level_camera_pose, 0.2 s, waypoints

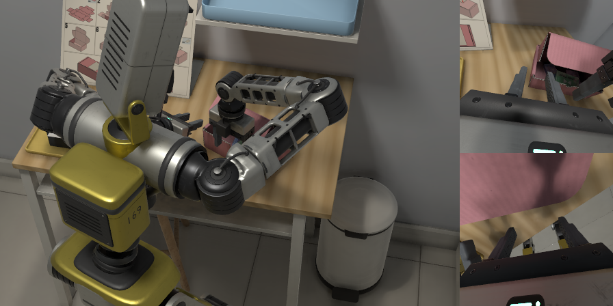R -9 1341 1356, -1 100 -1, 79 0 -61, 80. L -115 1320 1445, 55 42 72, 80 -1 -60, 35. Base. Camera 1457, -1 71 71, 100 1 0
R498835589499600499579500439080 L471830611555542572580499440035 B500500500

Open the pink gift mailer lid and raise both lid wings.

L472832609558532575579501439035
